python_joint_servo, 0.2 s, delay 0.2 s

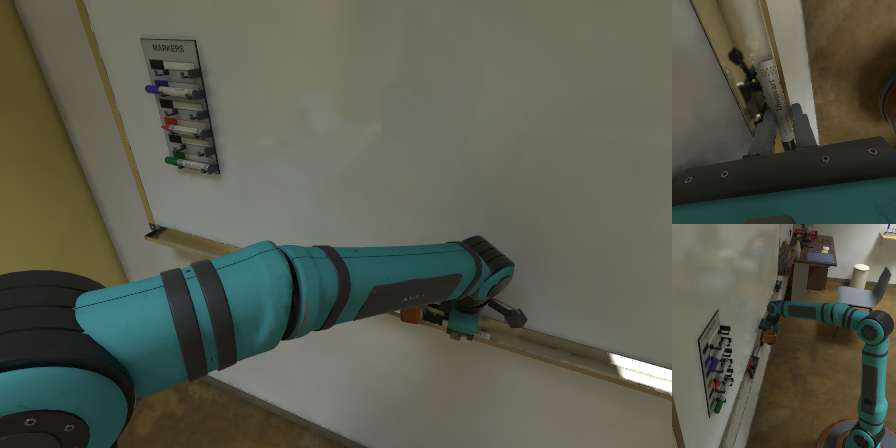R joints 14 7 101 11 58 -129, 758 -134 879, 28 10 -96, -90 -33 -30, 21. Camera 221 -278 1432, 63 58 -52, 69 -73 1
arm.servo_j([0.243, 0.120, 1.770, 0.198, 1.006, -2.251])
arm.gripper.move(0.021)

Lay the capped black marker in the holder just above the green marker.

arm.servo_j([0.247, 0.103, 1.737, 0.193, 1.056, -2.244])
arm.gripper.move(0.000)
